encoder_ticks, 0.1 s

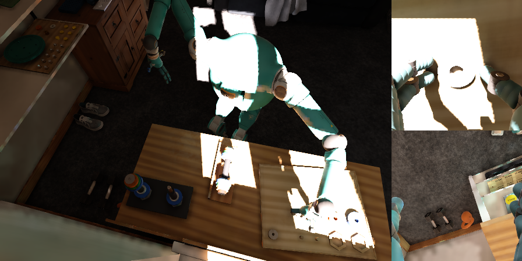R joints 89 146 -78 144 109 -69 -72, 225 -435 190, 0 -1 -100, 0 100 -1, 126, tips 0 -75 146, 12 74 147, -12 74 147. L joints 34 74 -2 73 71 -91 102, 448 599 25, -1 0 -100, 31 -95 -1, 55, tips 0 36 145, 12 -35 146, -12 -35 146. Torso joints 403. Base. Camera 833 299 1181, -37 -30 -88, -56 82 -4
3058,3711,1164,3683,3284,1265,1227,126,0,-75,146,12,74,147,-12,74,147,2430,2887,2021,2873,2859,1013,3205,55,0,36,145,12,-35,146,-12,-35,146,403,0,0,2048

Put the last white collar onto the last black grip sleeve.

3058,3711,1164,3683,3284,1265,1228,126,0,-75,146,12,74,147,-12,74,147,2429,2887,2021,2873,2859,1013,3205,49,0,32,145,12,-31,146,-12,-31,146,403,0,0,2048
